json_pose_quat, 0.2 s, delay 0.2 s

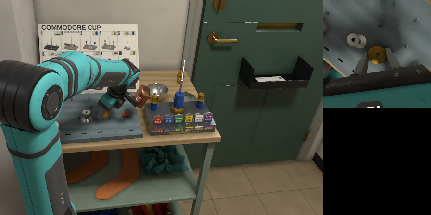R 545 -29 821, 16 38 -91, 92 -40 0, 47. Camera -502 -244 1590, 82 0 -57, 5 -100 8
{"arm": {"position": [0.545, -0.029, 0.821], "rotation": [0.115, -0.817, -0.537, -0.175], "gripper": 0.047}}

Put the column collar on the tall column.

{"arm": {"position": [0.551, -0.051, 0.895], "rotation": [0.114, -0.820, -0.534, -0.175], "gripper": 0.037}}
